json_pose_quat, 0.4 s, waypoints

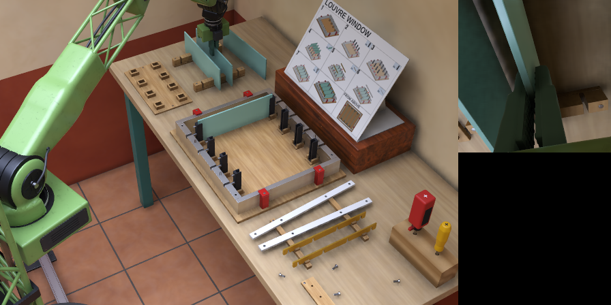R 1049 247 50, 0 0 -100, 95 -31 0, 5. Base. Camera -417 -1197 1493, 53 50 -69, 68 -73 -1
{"arm": {"position": [1.049, 0.247, 0.050], "rotation": [0.001, -0.810, -0.586, 0.002], "gripper": 0.005}, "base": [0.000, 0.000, 0.000]}

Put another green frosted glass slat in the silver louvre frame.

{"arm": {"position": [1.049, 0.247, 0.061], "rotation": [0.001, -0.811, -0.586, 0.001], "gripper": 0.000}}
